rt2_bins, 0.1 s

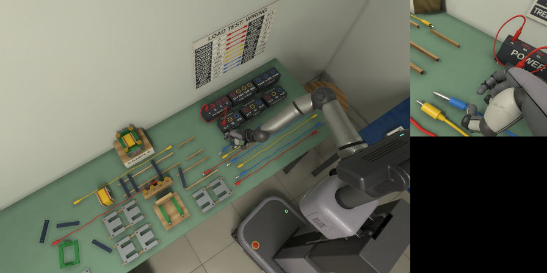R 520 -7 31, 2 48 -88, 99 -13 -5, 11, tips 14 23 91, 15 56 92, 6 36 62, -8 34 55. Base. Camera 232 446 1329, 28 -28 -92, -69 -72 1

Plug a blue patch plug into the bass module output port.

0 128 130 123 129 133 132 221 128 128 128 128 128 128 128 128 128 128 128 128 128 128 128
